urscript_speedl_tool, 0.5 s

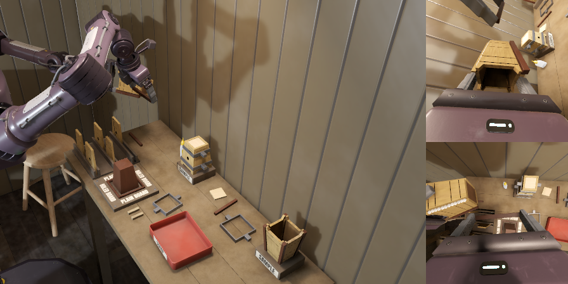R -205 709 1232, 20 93 30, 71 7 -70, 101. L -269 748 1376, 97 11 -20, -15 96 -22, 80. Base. Camera 1037, 2 59 81, 100 -4 0

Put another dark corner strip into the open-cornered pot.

speedl(in_tool([0.058, -0.192, -0.053, 0.21, -0.22, -0.37]), a=5) # right
rq_move(46) # right
speedl(in_tool([-0.002, 0.000, -0.002, 0.00, 0.00, 0.00]), a=5) # left
rq_move(98) # left
set_base([0.000, 0.000, 0.000])
